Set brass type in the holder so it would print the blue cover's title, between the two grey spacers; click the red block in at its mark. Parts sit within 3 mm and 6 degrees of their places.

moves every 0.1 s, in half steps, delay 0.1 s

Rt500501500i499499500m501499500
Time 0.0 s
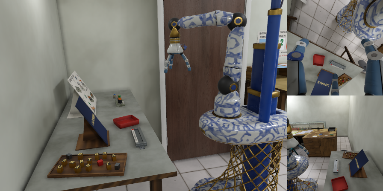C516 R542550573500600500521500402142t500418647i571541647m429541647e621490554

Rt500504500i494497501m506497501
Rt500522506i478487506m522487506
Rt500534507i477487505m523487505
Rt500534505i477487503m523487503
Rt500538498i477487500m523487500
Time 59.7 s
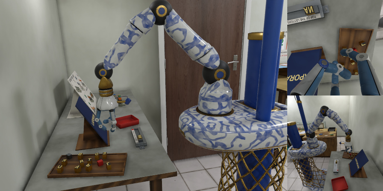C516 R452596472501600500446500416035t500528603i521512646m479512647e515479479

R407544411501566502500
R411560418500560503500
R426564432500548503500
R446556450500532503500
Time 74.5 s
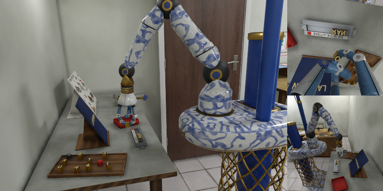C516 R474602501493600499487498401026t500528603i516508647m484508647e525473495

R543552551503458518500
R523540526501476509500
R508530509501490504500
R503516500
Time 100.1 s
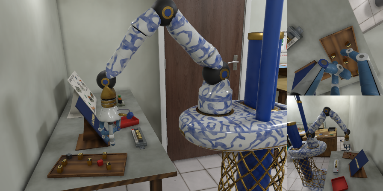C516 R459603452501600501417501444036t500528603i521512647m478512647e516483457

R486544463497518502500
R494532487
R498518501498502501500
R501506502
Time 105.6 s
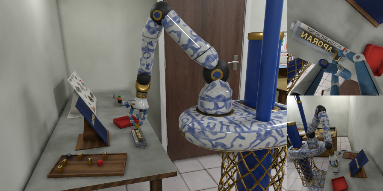C516 R482613521481598496478499597027t500528603i516508647m484509647e518479495

hold
R498508494500502500500
R495516489500504500500
R494518492
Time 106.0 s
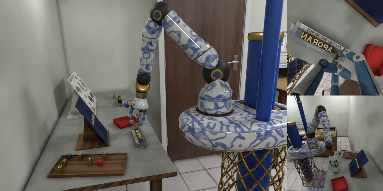C516 R482614520481598496479500598027t500528603i516508647m484509647e517479495

R498514494
R500510497
R500508497
R500506497
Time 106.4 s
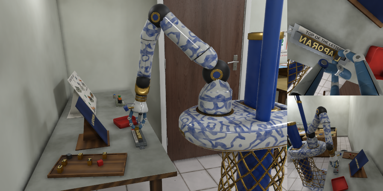C516 R481617519481598497480500598027t500528603i516508647m484509647e515481497

R502504496
R505502497
R506500498
R502500499500500493500
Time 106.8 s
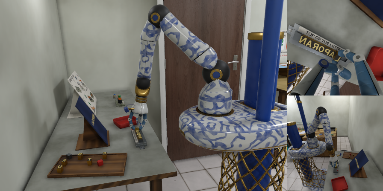C516 R482618518481598497480500598027t500528603i516508647m484509647e515482498

R496502501504500485500
R492504499505500479500
R492504499505502482500
R494504499504502485500i499500500m502500500
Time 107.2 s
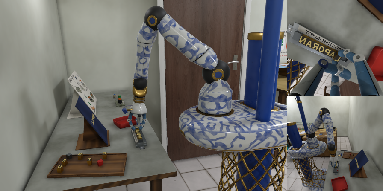C516 R481619518489599498480500598027t500528603i516508647m484509647e510485489

R494504499504500488500i498501499m503500499
Rm504500499
Ri495501497m506499498
Ri494500497m509498497
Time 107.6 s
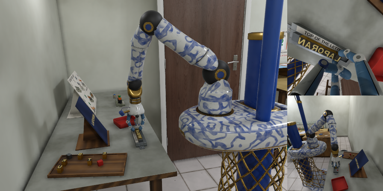C516 R481620517498600500481500598029t500528603i516509647m483509648e506489481

Ri493500496m511498495
Ri501503498m504501497
Ri505506498m501503497
Ri509508499m497505499
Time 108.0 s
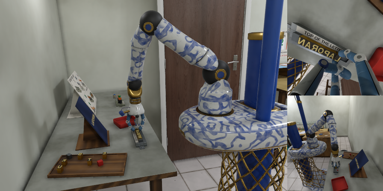C516 R481620517498600500481500598028t500528603i517510646m484509647e506489481

Ri510507500m493505501
Ri505502502m491504503
Ri499497502m495500503
Ri495495501m500498501
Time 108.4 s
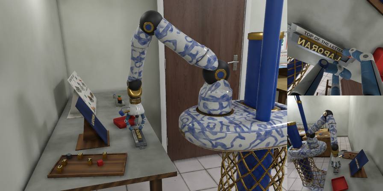C516 R481620517498600500481500598042t500528603i526517646m476515647e506489481

Rm503497499
hold
Rm502499499
hold
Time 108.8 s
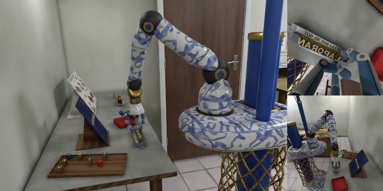C516 R481620517498600500481500598036t500528603i521513646m478512647e506489481

hold
R500488500
R498474497
R487458482500504500500
R474446459500510497500
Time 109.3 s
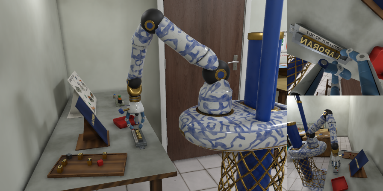C516 R480616517498600500481500598036t500528603i521512646m479512647e508487480

R452436431500516497500
R434434409500524497500
R425440396500530500500
R421448390500532500500
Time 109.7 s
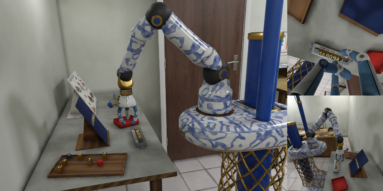C516 R470603502499600500494500600036t500528603i521512646m479512647e513483465

R415458389500536500500
R409470390500538500500
R400482394498538501500
R394496401497538502500
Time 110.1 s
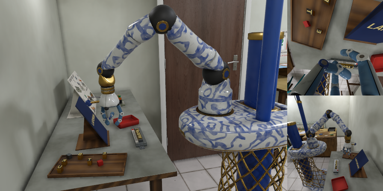C516 R452595479500600501520499598036t500528603i521512646m479512647e514488450

R385512415493536505500
R377530432489534508500
R374550463484532511500
R378564490482530513500
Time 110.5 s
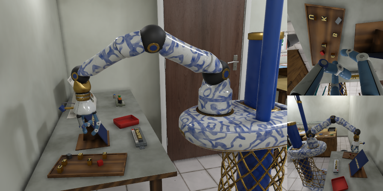C516 R429598463498600496544504590036t500528603i521512646m479512647e505503445

R396564509484522509500
R420556519489514508500
R455546516492508506500
R482534510496504505500
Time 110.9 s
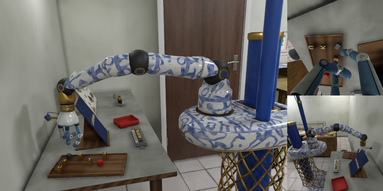C516 R409610464493599489556513582036t500528603i521512646m479512647e492524458

R495518503498502504500
R498506501
hold
hold
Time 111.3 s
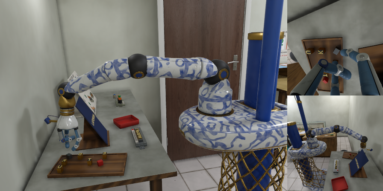C516 R408614465491599487557515581036t500528603i521512646m479512647e491528460

R492510491
R483520483
R486530488
R495530493
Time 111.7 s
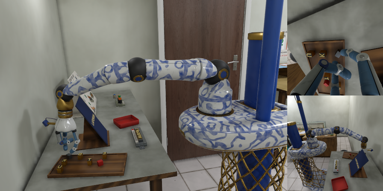C516 R406616463491599488557515581036t500528603i521512646m479512647e490532461

R500524500
R500518500
R498510501
R500506500
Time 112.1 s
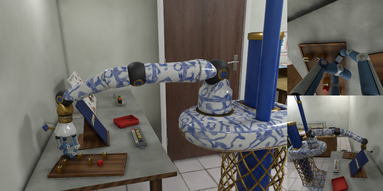C516 R406621462491599487557515581036t500528603i521512646m479512647e489536462

hold
hold
hold
Ri494496500m506497500
hold
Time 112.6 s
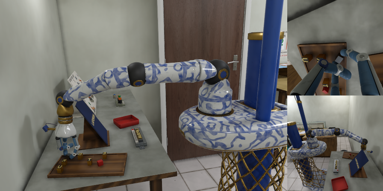C516 R406622462491599487557516581035t500528603i521512646m479512647e489537462

hold
Ri497498500m504498499
Ri495498500m505497499
Ri493498499m507497498
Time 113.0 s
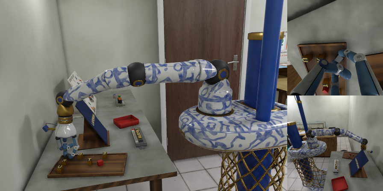C516 R406622462491599487557516581029t500528603i517509647m483509647e489537462

Ri491498498m509497497
Ri490499497m510497496
Ri489499496m511498495
Ri488500494m513499493
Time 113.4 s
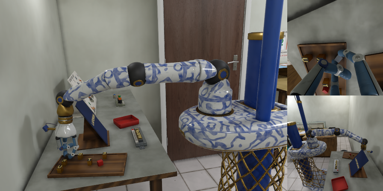C516 R406622462491599487557516581027t500528603i516508648m483508647e489537462

hold
hold
R500488500
R503474500500496500500
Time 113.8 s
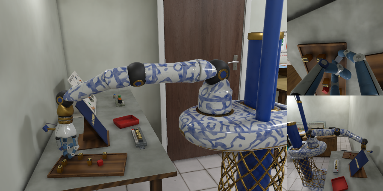C516 R406622462491599487557516581027t500528603i516509647m484508646e489537462

R513454498501482502500e510458476
R527436496504466502500
R553428495511442502500
R578430500516424501500
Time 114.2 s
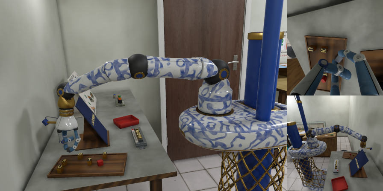C516 R410611462491599488542515590027t500528603i516509647m484508646e491528458

R587438510518412497500
R584448522517408496500
R576460535514406492500
R571468543513406494500
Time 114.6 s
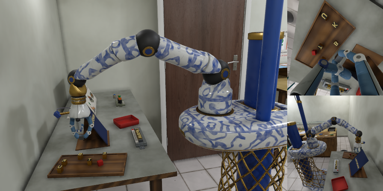C516 R427600465495600495481504598027t500528603i516509647m484508646e501507450

R565474548510408493500
R560480551507408495500e527448525
R558486555504408495500
R556490559502406496500
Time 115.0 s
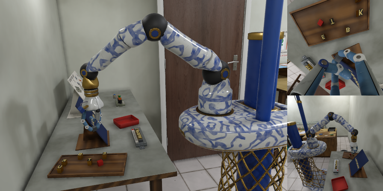C516 R440595475499600499425499566027t500528603i516509647m484508646e507494454

R551494559500406497500
R549496561500406497500
R548500559500406497500
R547502560500406497500
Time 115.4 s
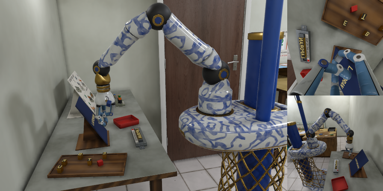C516 R451594487499600500400499505027t500528603i516509647m484508646e512484464

R546506563502406499500
R547510565503406500500e518478551
R550516565505408504500
R549520563509410506500
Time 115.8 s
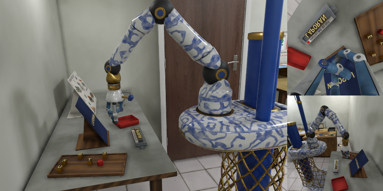C516 R460596501498600501419499442027t500528603i516509647m484508646e516479476

R551526567513408508500
R551530569514410510500
R553540573517412510500
R554548574518414509500
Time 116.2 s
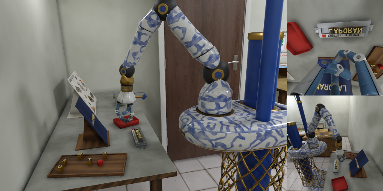C516 R472603517487599507478504402027t500528603i516509647m484508646e522475493

R549550563518428505500
R538546551514446502500
R522540528508466501500
R510530510503484500500
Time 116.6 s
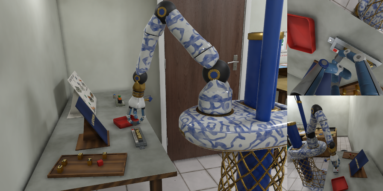C516 R479612528481598510517514402027t500528603i516509647m484508646e523477503

R503516500
R500506500
hold
hold
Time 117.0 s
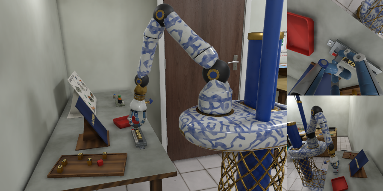C516 R480615528481598510521514403027t500528603i516509647m484508646e521480507

R499508498499498496500
R499516496497494492500
R499516496497496492500
R500510497
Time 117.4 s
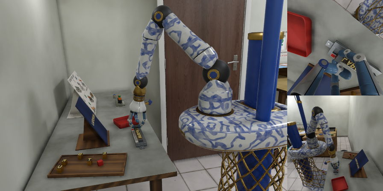C516 R480618528484598509524512404027t500528603i516509647m484508646e520482507

R502506496
R502504496
R504502499
R507500500
